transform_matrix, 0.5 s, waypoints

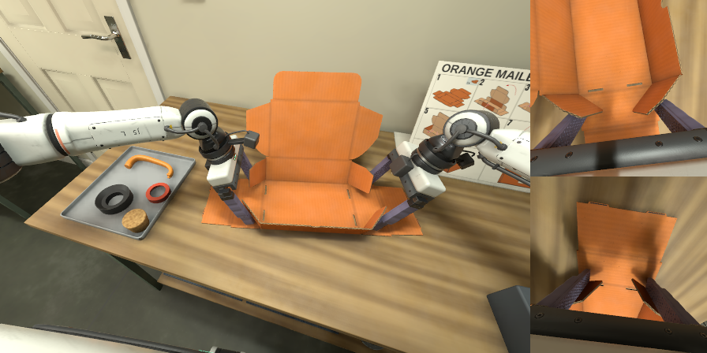R 503 -209 823, -3 34 -94, -100 -9 0, 114. L 477 99 821, 2 -33 -94, -100 -9 0, 121. Base. Head 9 49. Camera 147 12 1297, 65 10 -75, 15 -99 0
right matrix: 0.081 -0.996 -0.028 0.503 -0.938 -0.085 0.337 -0.209 -0.338 -0.001 -0.941 0.823; gripper: 0.114
left matrix: 0.083 -0.996 0.025 0.477 -0.938 -0.087 -0.335 0.099 0.336 0.004 -0.942 0.821; gripper: 0.121
base: 0.000 0.000 0.000
head: 0.149 0.851

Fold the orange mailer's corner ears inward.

right matrix: 0.083 -0.996 -0.028 0.499 -0.936 -0.088 0.342 -0.162 -0.343 -0.002 -0.939 0.824
left matrix: 0.081 -0.996 0.026 0.477 -0.937 -0.085 -0.338 0.097 0.339 0.003 -0.941 0.808; gripper: 0.112
head: 0.148 0.850
